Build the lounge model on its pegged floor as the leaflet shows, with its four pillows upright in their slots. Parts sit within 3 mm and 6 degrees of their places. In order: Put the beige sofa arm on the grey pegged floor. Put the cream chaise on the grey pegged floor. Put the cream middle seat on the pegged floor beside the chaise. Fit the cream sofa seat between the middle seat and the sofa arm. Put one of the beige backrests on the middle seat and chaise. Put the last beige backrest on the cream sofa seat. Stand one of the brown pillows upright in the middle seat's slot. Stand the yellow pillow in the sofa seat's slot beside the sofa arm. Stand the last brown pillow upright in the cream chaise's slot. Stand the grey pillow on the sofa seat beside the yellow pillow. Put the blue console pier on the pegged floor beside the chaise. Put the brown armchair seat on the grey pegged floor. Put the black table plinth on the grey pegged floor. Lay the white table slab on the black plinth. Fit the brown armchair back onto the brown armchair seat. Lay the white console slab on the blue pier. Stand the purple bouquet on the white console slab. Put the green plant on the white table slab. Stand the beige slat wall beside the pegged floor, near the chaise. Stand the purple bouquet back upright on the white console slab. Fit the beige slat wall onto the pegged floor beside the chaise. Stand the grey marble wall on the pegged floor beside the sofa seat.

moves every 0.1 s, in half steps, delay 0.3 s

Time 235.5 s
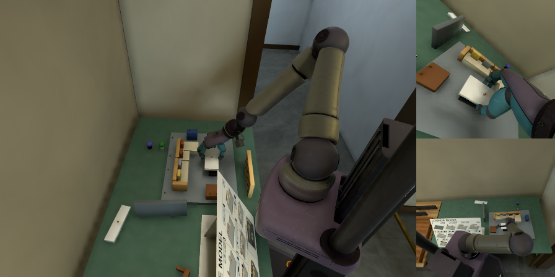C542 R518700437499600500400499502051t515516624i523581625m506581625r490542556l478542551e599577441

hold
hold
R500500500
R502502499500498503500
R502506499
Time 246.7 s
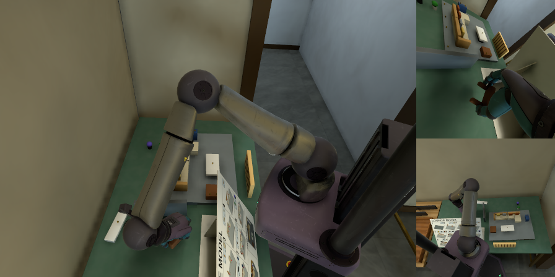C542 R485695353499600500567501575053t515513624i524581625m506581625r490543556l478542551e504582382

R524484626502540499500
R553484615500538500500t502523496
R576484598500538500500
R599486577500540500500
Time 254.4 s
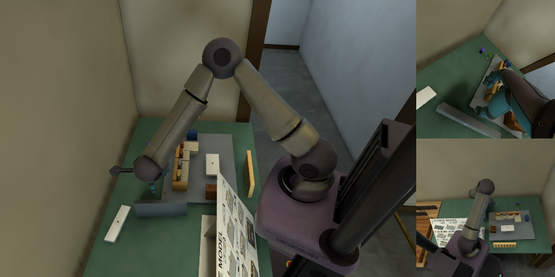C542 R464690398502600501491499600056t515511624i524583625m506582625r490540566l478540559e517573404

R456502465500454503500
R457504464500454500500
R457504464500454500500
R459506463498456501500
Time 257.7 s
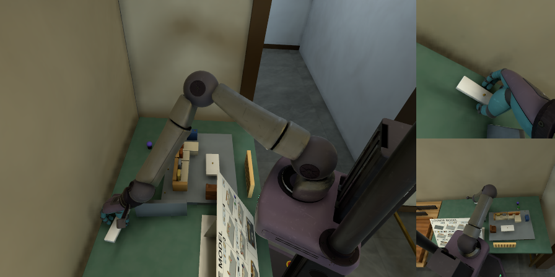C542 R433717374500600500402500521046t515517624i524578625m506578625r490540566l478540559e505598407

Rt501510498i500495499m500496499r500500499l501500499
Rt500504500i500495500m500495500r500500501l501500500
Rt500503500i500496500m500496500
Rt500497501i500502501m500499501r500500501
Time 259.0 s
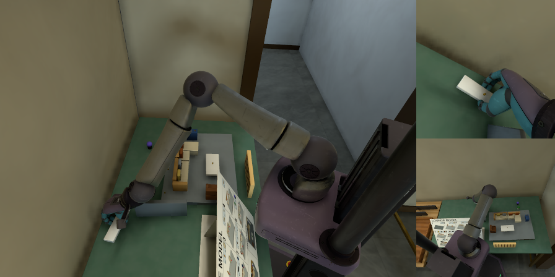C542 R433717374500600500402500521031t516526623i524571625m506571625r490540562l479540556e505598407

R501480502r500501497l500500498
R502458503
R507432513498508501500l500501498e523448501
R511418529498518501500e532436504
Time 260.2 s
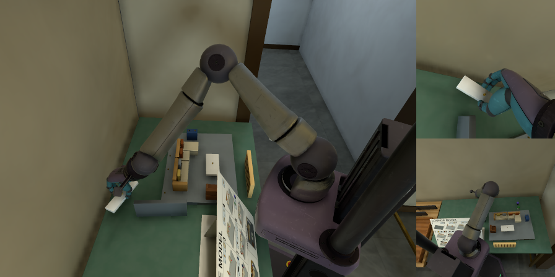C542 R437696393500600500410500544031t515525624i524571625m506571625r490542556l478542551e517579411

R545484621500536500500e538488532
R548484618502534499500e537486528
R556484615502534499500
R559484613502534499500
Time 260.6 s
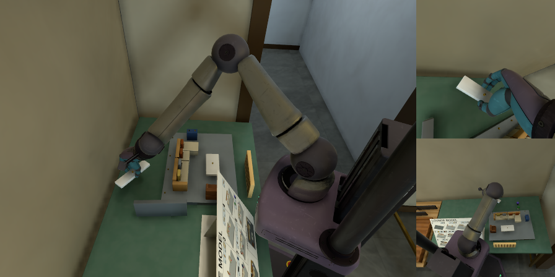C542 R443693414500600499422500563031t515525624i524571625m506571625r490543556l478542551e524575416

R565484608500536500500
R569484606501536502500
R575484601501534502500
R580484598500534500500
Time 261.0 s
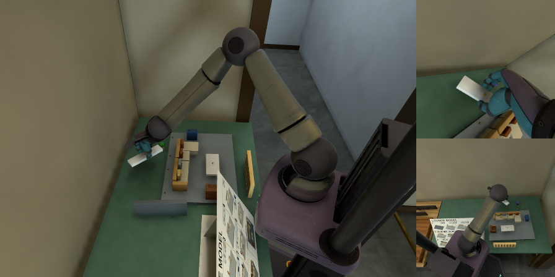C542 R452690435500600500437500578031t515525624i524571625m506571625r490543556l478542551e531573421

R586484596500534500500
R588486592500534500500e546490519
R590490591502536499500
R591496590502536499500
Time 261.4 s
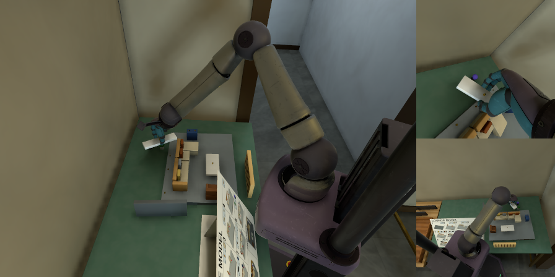C542 R465688454499600500455500589031t515525624i524571625m506571625r490543556l478542551e539569424

R590506588500534500500
R587520583500534500500
R572538569500532500500
R552550552500526500500
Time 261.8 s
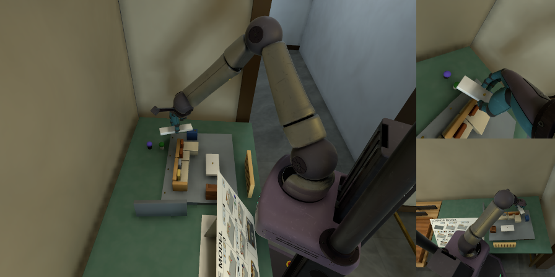C542 R481686470500600500476500597031t515525624i524571625m506571625r490543556l478542551e546568427

R531552529500518500500
R515542514502512499500
R507526503
hold
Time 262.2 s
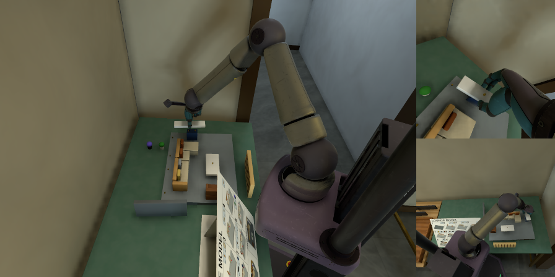C542 R494692483500600500495500600031t515525624i524571625m506571625r490543556l478542551e549571432

hold
hold
hold
hold
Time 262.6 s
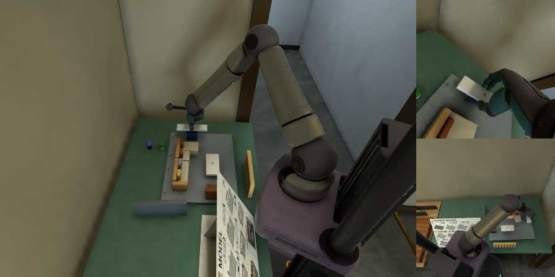C542 R495698485500600500500500600031t515525624i524571625m506571625r490543556l478542551e547576434

hold
R500498497
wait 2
R500500497501500502500
R502502496505498504500
R501506494507496503500
R502508496t500521494m500490497
R500510497
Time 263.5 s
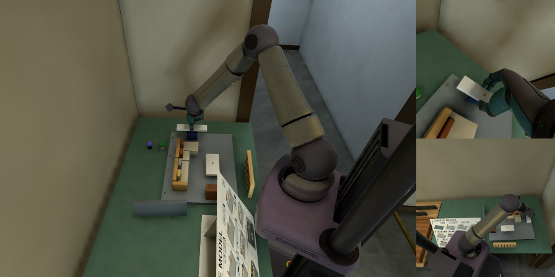C542 R495698485500600501500499600031t515525624i524571625m506571625r490543556l478542551e546576434

R502512499
R500512497
R500512497
R502508499
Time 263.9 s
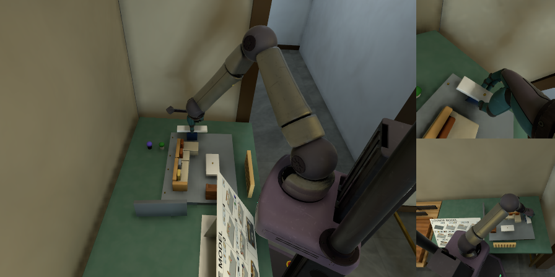C542 R495700485499600503498497600031t514525624i524570625m506571625r490543556l478542551e545576434

R502506499
R502498499t503521494i498489497m500489496
hold
hold
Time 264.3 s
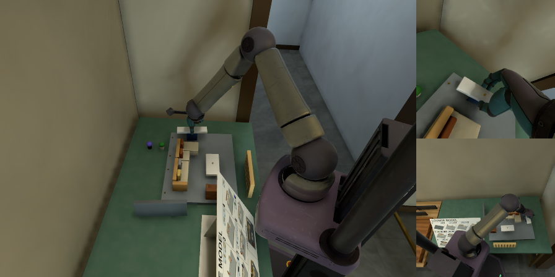C542 R495701485499600503498497600031t513525624i524570625m506571625r490543556l478542551e545577434

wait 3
Rt502511498i500494499m500495499
Rt499500500i500499500m500499500
Rt500498500i500502500m500502500
Rt500496500i500504500m500504500
Rt501494500i500506500m500506500r500499502l500499501
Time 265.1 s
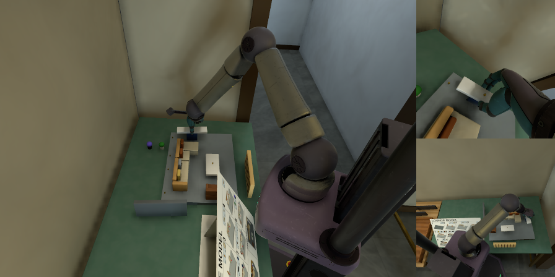C542 R495701485499600503498497600031t514524624i523570625m506571625r490543556l478542551e545577434

Ri500505500r500496503l501497503
Ri500502500m500502500r500498506l500499504
Rr500499504l500499503
Rr500500503l500501504
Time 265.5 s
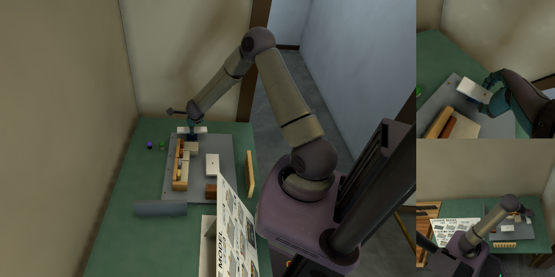C542 R495701485499600503498497600042t514519624i523576625m506576625r490542557l478541552e545577434

Rr500500502l501499504
Rr500500502l501499504
Rr500500502
Rr500500502
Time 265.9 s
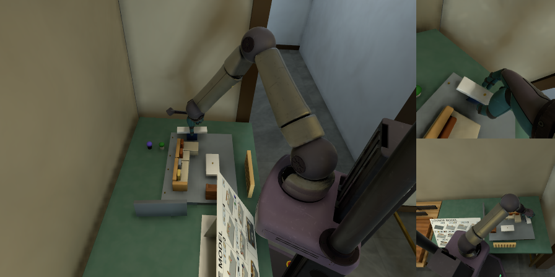C542 R495701485499600503498497600045t514517624i523577625m506577625r490540562l478540556e545577434

Rr500500502
R502488499r500500502
R500468497
R485452493500498500500
R459446488498496501500
R426458479497492500500m500499500
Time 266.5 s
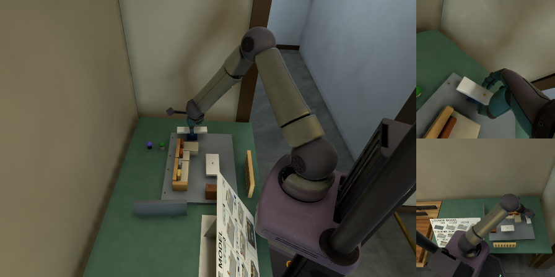C542 R495701485499600503498497600045t514517624i523577625m506577625r490540565l479539560e545577434

R399480472497488500500
R382500466497486500500
R377514465499486498500
R376520464499486498500
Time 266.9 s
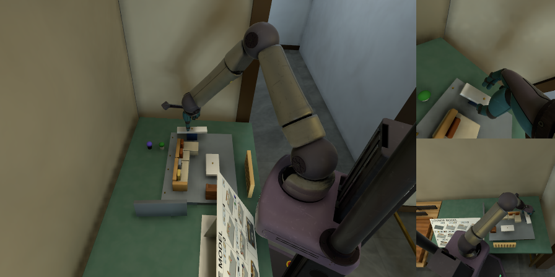C542 R489692483499600503496497600045t514517624i523577625m506577625r490540566l479539560e545573431

R377524465497486500500
R385528467498488501500
R403534471498488501500
R430538479
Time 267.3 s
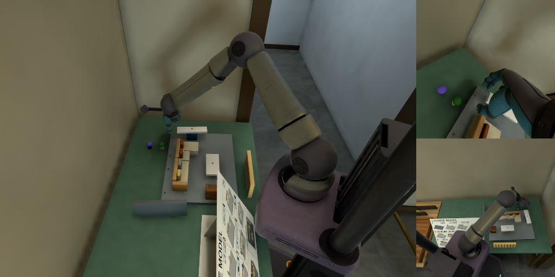C542 R467694477500600501488499599045t514517624i523577625m506576625r490540566l479539560e535581431

R459538488500494500500
R482530496
hold
R502506499
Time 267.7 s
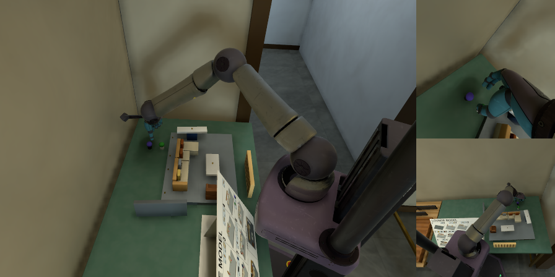C542 R449700472500600500480500598045t514517624i523577625m506576625r490540566l479539560e525592430

R502500499
hold
hold
R503514500
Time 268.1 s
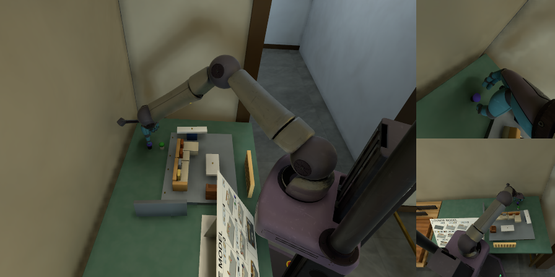C542 R446704472500600500479500598045t514517624i523577625m506576625r490540566l479539560e522596429

R503530500501498502500t501505500i500495500m500496500
R503540500i500497500m500497500
R502540499i500496500m500496500
R502534499t500506499i500497499m500497499r500500499
R502524499t501514498i500493499m500493498r500500497l500500498
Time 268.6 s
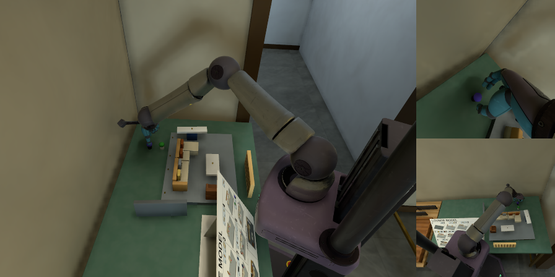C542 R446706472500600500479500598043t515518624i523575625m506575625r490540566l479539560e522598429

R502514499t500502500i500499500m500498500r500501500l500501500
Rt500495501i500502501m500502501r500500501l500500501
Rl500500501
Rt500503501i500495501m500495501
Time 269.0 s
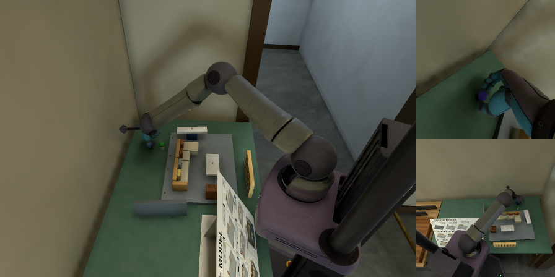C542 R446713472500600500478500598028t515527623i523570625m506570624r490540565l479539559e520602430

Rt500502500i500499500m500499500
Rt500511498i500495499m500495499r500500499l500500498
Rt500505500i500493500m500494500r499500500l501500500
Rt500503500i500495500m500495500
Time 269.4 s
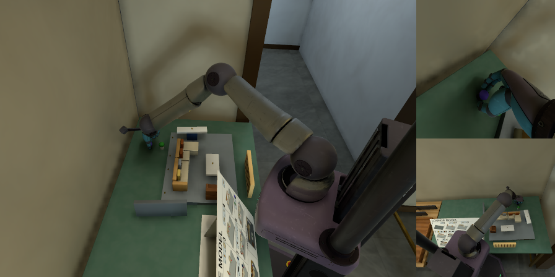C542 R446714472499600500478500598032t515524624i523570626m506570626r490540566l478539560e520603430

Rt500499501i500500499m500499500r500500501
Rt501510497i500498498m500498498r500501499l500500499
Rt502520493i499493497m499493496r500500497l500500497
Rt502522492i499490498m499491496l501500497
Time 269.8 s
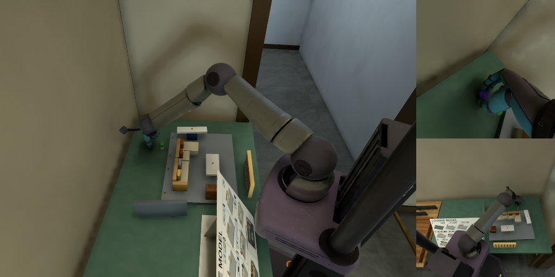C542 R446714472499600500478500598020t515529624i524564626m506565626r490540566l479539559e520603430

Ri498490497m499490496r500500497
Ri498489497m500489496r500500497l501501498
Rt501520493i498489497m500488496l500500498
Rm500489496r500500497l500500498
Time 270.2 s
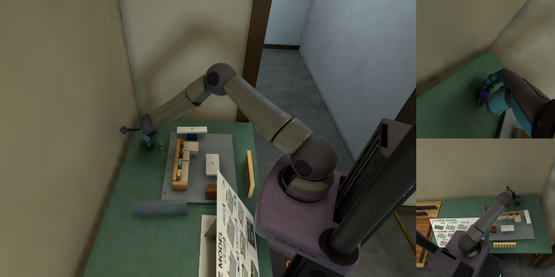C542 R446714472500600500478500598017t516533623i524565625m506565625r490540563l479539557e520603430

Rl500500498
R503494500r500501497l500501498
R503478500
R503458500
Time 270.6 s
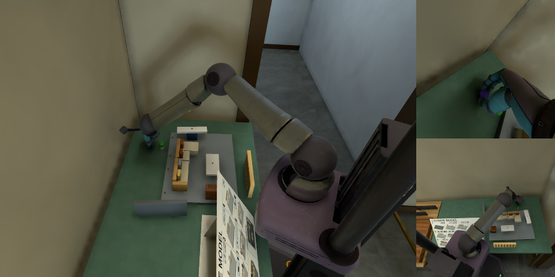C542 R446714472500600500478500598017t515533623i523564625m506564625r490540561l479539555e520603430

R511434502500504500500r500501498l500501498
R523420505500506500500
R548414512500510500500
R573420519500512500500r500502499l500501500
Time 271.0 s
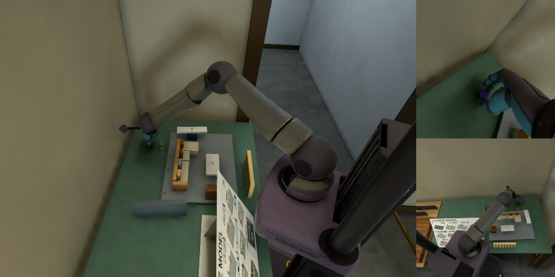C542 R446711472499600500478500598017t515533623i523564625m505564625r490541558l478540553e521601430

R594434524499512498500
R606448527499512498500
R613462530499514498500
R615470530500514500500
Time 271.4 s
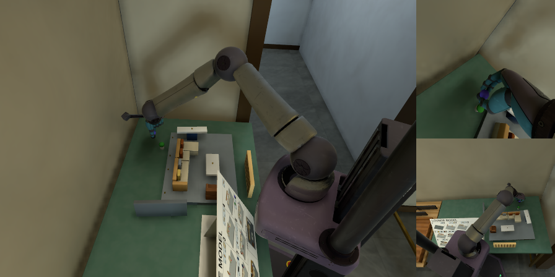C542 R453697474499600501484499599017t515533623i523564625m505564625r490542556l478541551e528588430

R618476531500514500500
R615480530499512498500
R606492527499512498500
R588506523499510498500
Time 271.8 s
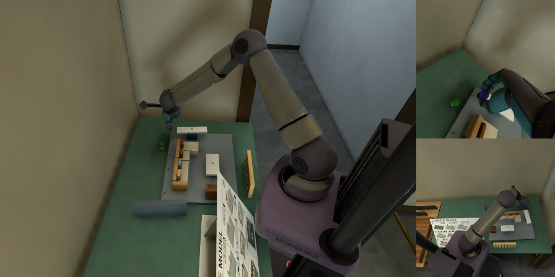C542 R473689479500600500492500600017t515533623i523564625m505564625r490543556l478542551e539577431

R559520514
R533524508500504500500
R514518502
hold
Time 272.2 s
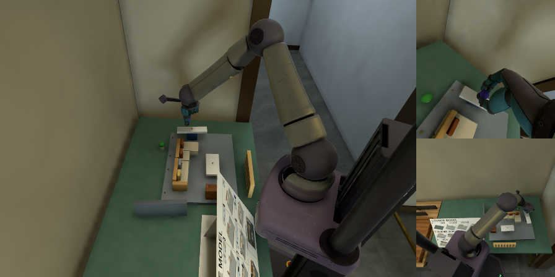C542 R491687484500600500499500600017t515533623i523564625m505564625r490543556l478542551e549570431

R503502498
hold
hold
hold
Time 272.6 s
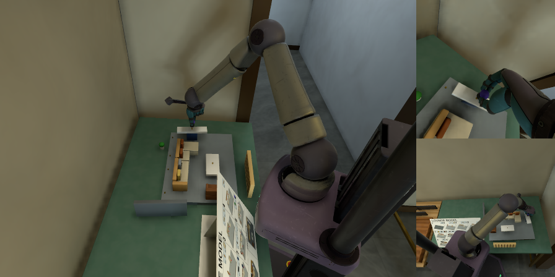C542 R495691485500600500501500600017t515533623i523564625m505564625r490543556l478542551e549571432

R499502496
R499504491503500500500
R499508491
R501508494502500499500
R500510497
R502510499
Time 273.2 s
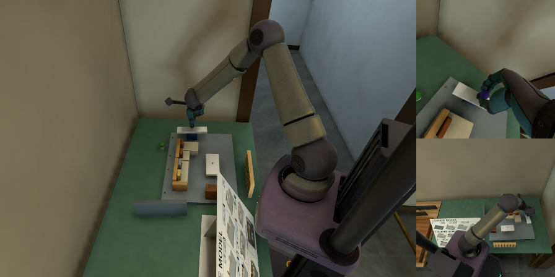C542 R495691485500600500501500600017t515533623i523564625m505564625r490543556l478542551e549572432

R502510499
R502508499
R502508499
R502508499
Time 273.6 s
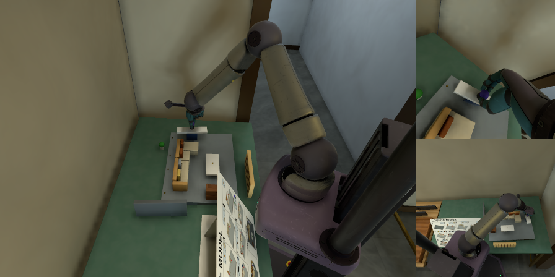C542 R495693484501600501501499600017t515533623i523564625m505564625r490543556l478542551e547573432

R502506499
hold
R502498499
Rt500520492
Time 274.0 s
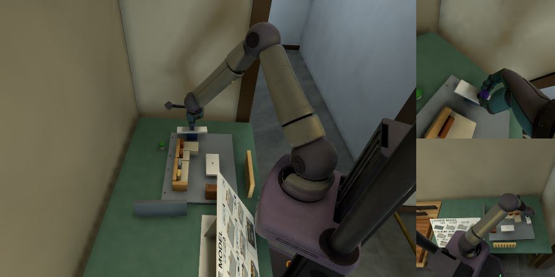C542 R495695484500600501501499600016t515533623i523563625m505564625r490543556l478542551e547574433

hold
hold
hold
hold
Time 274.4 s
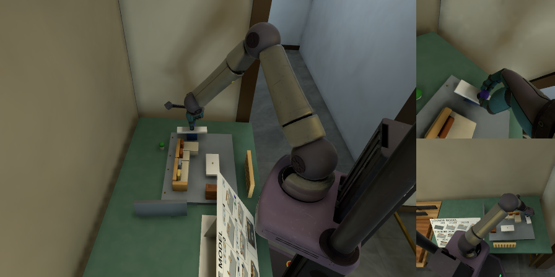C542 R495695484500600501501499600016t515533623i523563625m505564625r490543556l478542551e547574433

Rt501510497i499495498m500494498
Rt501500500i500499500m500499500
Rt500498500i500502500m500502500
Rt500497500i500504500m500504500
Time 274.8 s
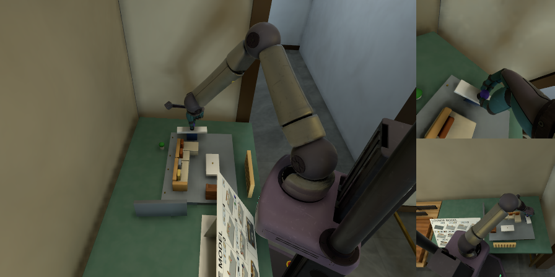C542 R495695484500600501501499600016t514533623i523563625m505564625r490543556l478542551e547574433

Rt500495500i500506500m500506500r500499502l500499501
Rt500494501i500506500m501505500r500497503l501498505
Ri500503500m501502500r500498506l500499503
Rr500499504l501499505
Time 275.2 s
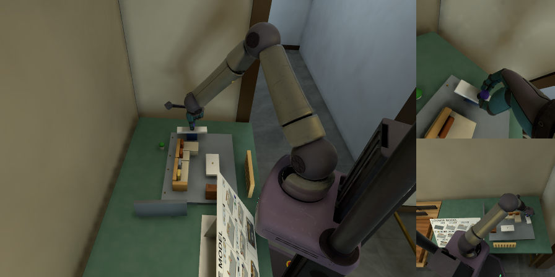C542 R495695484500600501501499600023t515529623i523566625m505568625r490543556l478542551e547574433

Rl501499504
Rt501499500r500500502
Rr500500502l500500502
Rr500500502
